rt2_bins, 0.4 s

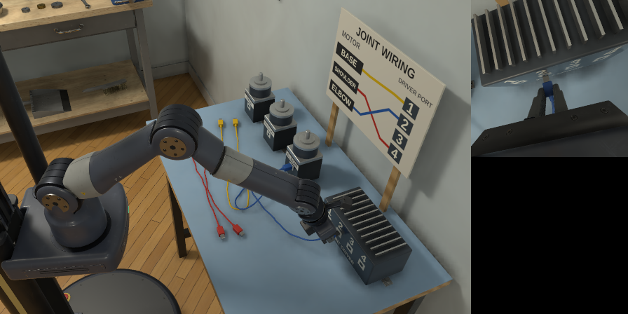R 737 -88 60, 42 13 -90, 29 -96 0, 17. Base. Camera 410 -776 1040, 7 72 -69, 100 -10 1

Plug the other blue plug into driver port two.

0 138 131 128 128 128 128 255 128 128 128
